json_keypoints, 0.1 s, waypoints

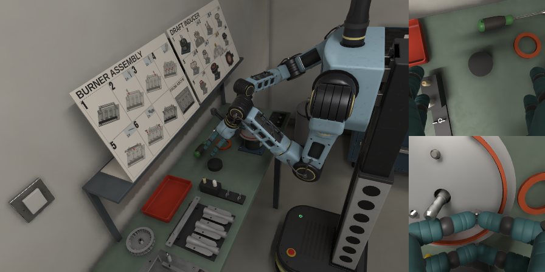R 429 -44 86, 4 -7 -100, 87 50 0, 0, tips 19 -8 109, 19 8 109, -19 5 107, -19 -5 107. L 447 186 185, 48 -12 -87, -25 -97 0, 112, tips 19 66 131, 19 -66 131, -19 -66 131, -19 66 132. Base. Camera 49 920 876, 42 -66 -62, -89 -44 -13
{"right": {"points": [424.1, -35.9, 205.7, 419.9, -49.1, 86.1, 437.5, -39.0, 86.1], "thumb": [18.6, -8.1, 108.8], "index": [18.6, 8.4, 108.9], "middle": [-18.6, 5.4, 106.9], "ring": [-18.6, -5.3, 107.1]}, "left": {"points": [388.9, 201.3, 288.7, 430.7, 122.5, 184.9, 463.1, 250.2, 184.6], "thumb": [18.5, 66.4, 131.4], "index": [18.6, -66.0, 131.2], "middle": [-18.6, -65.8, 131.1], "ring": [-18.6, 65.9, 131.5]}, "base": [0.0, 0.0, 0.000]}

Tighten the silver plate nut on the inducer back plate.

{"right": {"points": [427.0, -34.3, 204.2, 426.4, -48.8, 84.6, 441.2, -32.6, 84.6], "thumb": [18.6, -10.1, 108.8], "index": [18.6, 10.4, 108.9], "middle": [-18.6, 7.5, 106.9], "ring": [-18.6, -7.4, 107.1]}, "left": {"points": [389.2, 200.2, 288.7, 431.0, 121.6, 184.8, 463.4, 249.3, 184.7], "thumb": [18.5, 66.0, 131.2], "index": [18.6, -66.4, 131.0], "middle": [-18.6, -65.8, 131.2], "ring": [-18.6, 65.6, 131.4]}, "base": [0.2, -0.7, -0.001]}
